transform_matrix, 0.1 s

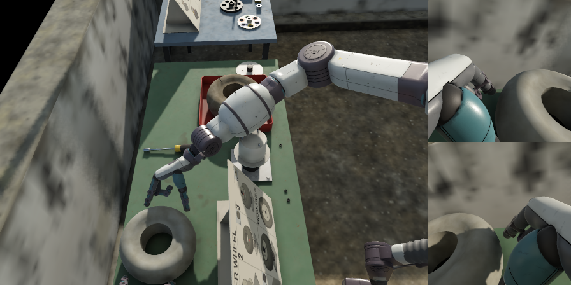R 893 -76 66, 0 72 -70, 100 -1 0, 81, tips 22 -11 153, 22 126 154, 8 55 93. L 892 177 62, 0 -72 -70, -100 -1 1, 81, tips 21 11 152, 21 -127 154, 9 -54 93. Base. Camera 623 380 1043, 12 -59 -80, -99 -14 -4
right matrix: 0.006 1.000 0.004 0.893 0.695 -0.007 0.719 -0.076 0.719 -0.001 -0.695 0.066; gripper: 0.081; thumb: 0.022 -0.011 0.153; index: 0.022 0.126 0.154; middle: 0.008 0.055 0.093
left matrix: 0.013 -1.000 0.004 0.892 -0.696 -0.012 -0.718 0.177 0.718 0.006 -0.696 0.062; gripper: 0.081; thumb: 0.021 0.011 0.152; index: 0.021 -0.127 0.154; middle: 0.009 -0.054 0.093
base: 0.000 0.000 0.000

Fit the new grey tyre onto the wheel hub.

right matrix: 0.007 1.000 0.006 0.892 0.696 -0.009 0.718 -0.060 0.718 0.000 -0.696 0.057; index: 0.022 0.128 0.154; middle: 0.009 0.055 0.093
left matrix: 0.015 -1.000 0.005 0.891 -0.697 -0.014 -0.717 0.162 0.717 0.007 -0.697 0.053; gripper: 0.082; thumb: 0.021 0.012 0.152; index: 0.022 -0.127 0.153; middle: 0.009 -0.054 0.094
base: 0.000 0.000 -0.002
